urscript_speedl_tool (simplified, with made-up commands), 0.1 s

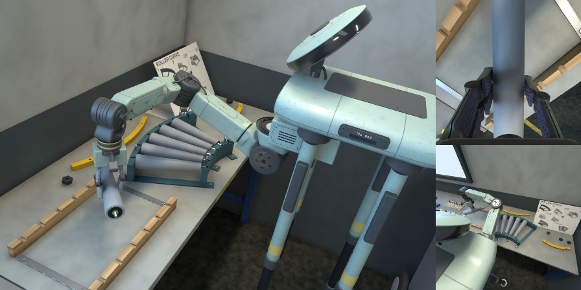R -213 730 870, 0 100 -1, 94 1 35, 43. Base. Camera 1668, 7 53 85, 99 -14 0

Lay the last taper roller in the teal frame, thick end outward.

speedl(in_tool([0.239, 0.159, -0.001, -0.01, -0.01, 1.21]), a=5)
rq_move(188)
set_base([0.000, 0.000, 0.00])
